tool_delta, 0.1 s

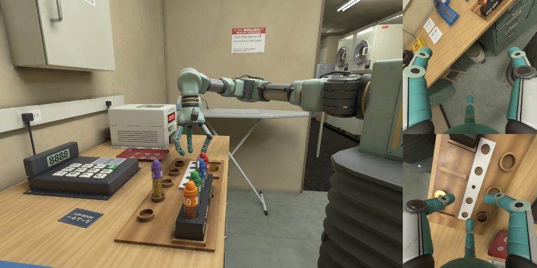R -33 228 694, 3 98 -21, -94 10 32, 61, tips 0 -39 144, 33 19 143, -33 19 142. L 263 43 71, -68 68 27, 41 4 91, 142, tips 0 82 147, 71 -41 147, -71 -41 147. Base. Camera 308, 0 23 97, 100 0 0

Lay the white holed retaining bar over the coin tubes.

R520504507495485484488t500506498i492496497m508495497 L500500500 B500500500
